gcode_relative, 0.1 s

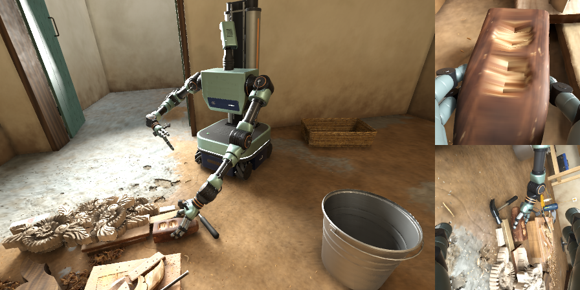R 390 -237 258, 19 90 -39, 43 28 86, 126, tips 0 -75 146, 12 74 147, -12 74 147. L 725 124 38, 66 -40 -64, -59 -80 -11, 78, tips 0 48 146, 12 -47 147, -12 -47 147. Camera 1156 738 805, -71 -55 -44, -59 80 -5

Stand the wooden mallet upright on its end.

T2 G91 G1 X-1.3 Y0.1 Z4.8 A0.0 B0.0 C0.0 S62.1
T2 M100 (thumb) 0.0 -3.7 -2.0
T2 M100 (index) 0.0 4.3 -1.1
T2 M100 (middle) 0.0 4.3 -1.1
